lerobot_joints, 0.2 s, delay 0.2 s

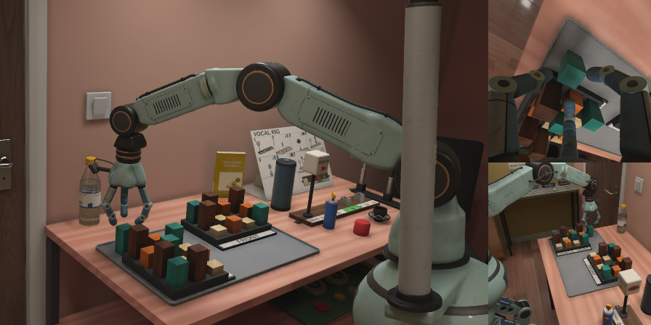R joints -15 57 52 -3 62 113, 624 177 103, 0 0 -100, -12 -99 0, 51, tips 0 -33 146, 29 16 146, -29 16 146. Torso joints 241. Base. Camera -327 1061 646, 55 -79 -28, -80 -59 11
{"j1.pos": -15.2, "j2.pos": 57.0, "j3.pos": 51.7, "j4.pos": -2.7, "j5.pos": 62.3, "j6.pos": 113.3, "grip.pos": 36, "thumb_x.pos": 0.0, "thumb_y.pos": -33.4, "thumb_z.pos": 146.3, "index_x.pos": 29.0, "index_y.pos": 16.4, "index_z.pos": 146.3, "middle_x.pos": -29.2, "middle_y.pos": 16.4, "middle_z.pos": 146.3, "t1.pos": 240.6, "forward.pos": 0.0, "left.pos": 0.0, "turn_left.pos": 0.0}

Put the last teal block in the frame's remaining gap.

{"j1.pos": -15.0, "j2.pos": 58.7, "j3.pos": 51.3, "j4.pos": -2.7, "j5.pos": 60.9, "j6.pos": 113.2, "grip.pos": 31, "thumb_x.pos": 0.0, "thumb_y.pos": -29.4, "thumb_z.pos": 145.3, "index_x.pos": 24.0, "index_y.pos": 14.4, "index_z.pos": 145.3, "middle_x.pos": -24.2, "middle_y.pos": 14.4, "middle_z.pos": 145.3, "t1.pos": 240.6, "forward.pos": 0.1, "left.pos": 0.0, "turn_left.pos": 0.0}
